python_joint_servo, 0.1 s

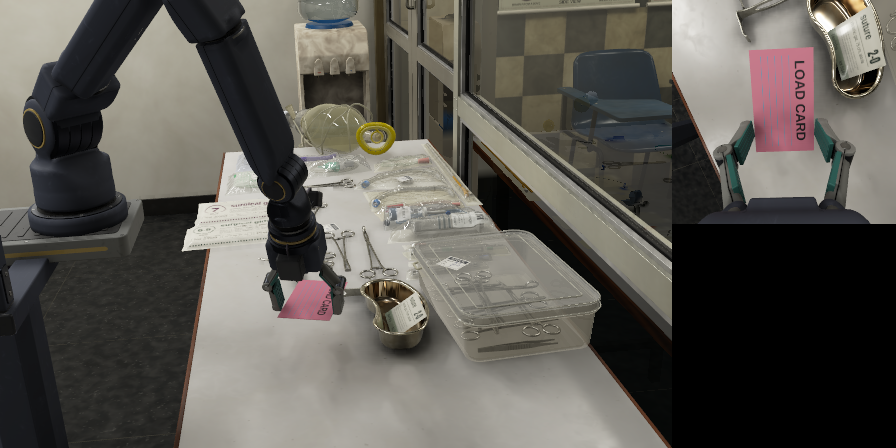R joints 47 45 27 130 3 12 -102, 419 -44 94, 10 32 -94, 95 -30 0, 76. Camera 392 -1060 601, 7 93 -36, 100 -9 -4
arm.servo_j([0.812, 0.778, 0.479, 2.262, 0.058, 0.211, -1.773])
arm.gripper.move(0.076)

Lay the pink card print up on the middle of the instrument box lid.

arm.servo_j([0.670, 0.716, 0.455, 2.187, 0.201, 0.219, -1.554])
arm.gripper.move(0.075)
